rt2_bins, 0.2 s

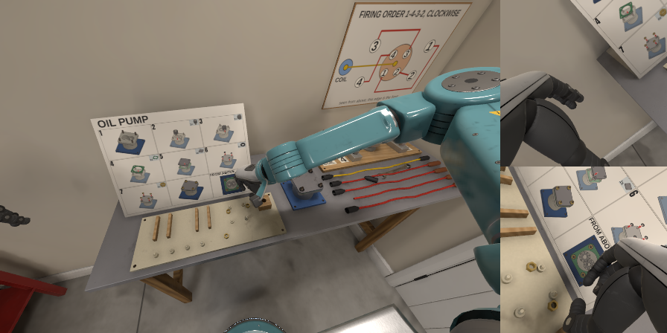R 473 -91 54, 0 -1 -100, 88 47 -1, 11, tips 17 28 107, 17 66 108, 6 44 74. L 398 409 150, 0 0 -100, -100 0 0, 96, tips 15 12 123, 21 -106 124, 4 -106 125. Base. Head -14 44. Camera 170 -20 478, 69 -18 -70, -25 -97 0

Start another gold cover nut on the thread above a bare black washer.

0 123 152 120 128 128 196 225 128 128 128 128 128 128 128 128 128 128 128 128 128 128 128 0 128 128 128 128 128 128 128 128 128 128 128 128 128 128
